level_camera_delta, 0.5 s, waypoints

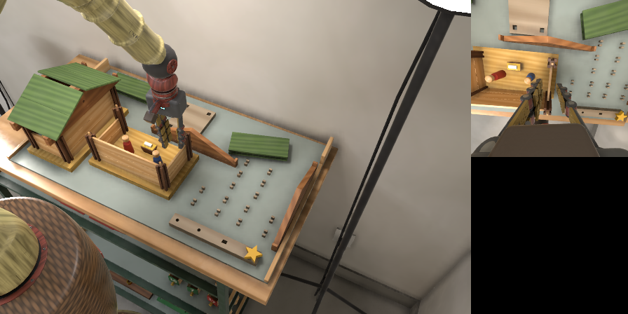R -173 858 767, 0 100 1, 94 0 -33, 31. Base. Camera 1025, 0 77 63, 100 0 0

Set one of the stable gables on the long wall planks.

R520480540499434500501 B501500500
